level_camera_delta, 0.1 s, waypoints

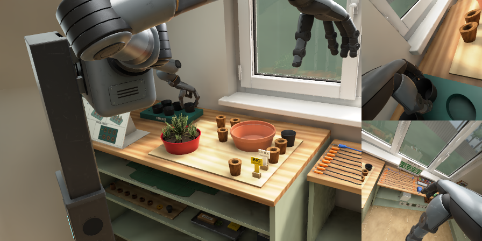R 272 196 745, 0 100 0, 90 0 44, 96, tips 17 -13 122, 29 106 123, 6 107 125, -18 107 121. L -21 653 1749, 0 100 -1, -97 0 -26, 49, tips 17 -11 123, 26 -77 125, 6 -76 124, -14 -42 56. Base. Camera 1520, -4 39 92, 99 10 0

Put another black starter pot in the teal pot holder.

R499500499500501500500t500500500i500500500m500500500r500500500 L500503500500500500486t501490499i500505499m500506499r500500500 B500500500
